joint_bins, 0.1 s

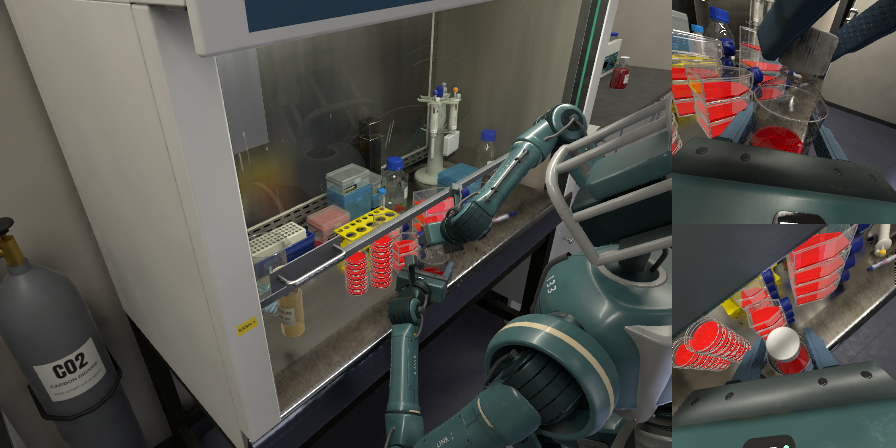R joints 135 3 -109 110 90 -93 127, 430 -30 936, 65 -39 -65, -51 -86 0, 54. L joints 26 25 -35 120 -107 39 -27, 435 -41 853, 34 -94 -6, -94 -34 -1, 71. Torso joints 196. Camera -94 741 1535, 64 -57 -51, -68 -73 -5

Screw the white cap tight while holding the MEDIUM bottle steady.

127 144 130 143 114 144 109 125 128 128 128 128 128 128 128 143 128
